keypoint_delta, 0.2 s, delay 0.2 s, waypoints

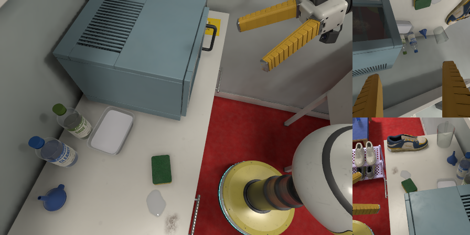R 163 311 328, -87 45 -22, 18 -13 -98, 111. Camera 703, 1 90 43, 100 -1 0

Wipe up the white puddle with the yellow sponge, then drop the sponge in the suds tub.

R494502494497492502506512502
